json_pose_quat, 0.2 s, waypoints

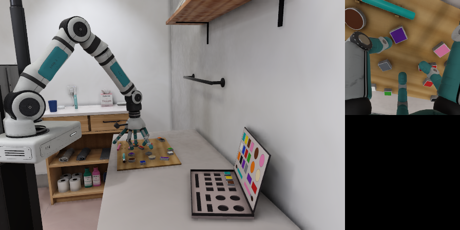R 372 383 58, 2 0 -100, 29 96 0, 66, tips 0 -41 146, 112 -37 129, 24 33 146, -24 33 146, -108 -35 134. Base. Camera 717 -851 474, -12 97 -20, 99 12 -2
{"arm": {"position": [0.372, 0.383, 0.058], "rotation": [0.008, 0.149, 0.989, 0.001], "gripper": 0.066, "thumb": [0.000, -0.041, 0.146], "index": [0.112, -0.037, 0.129], "middle": [0.024, 0.033, 0.146], "ring": [-0.024, 0.033, 0.146], "little": [-0.108, -0.035, 0.134]}, "base": [0.000, 0.000, 0.000]}

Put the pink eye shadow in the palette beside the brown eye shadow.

{"arm": {"position": [0.339, 0.406, 0.057], "rotation": [0.001, 0.093, 0.996, 0.001], "thumb": [0.000, -0.040, 0.147], "index": [0.113, -0.037, 0.130], "middle": [0.024, 0.032, 0.146], "ring": [-0.023, 0.033, 0.146], "little": [-0.111, -0.036, 0.131]}}
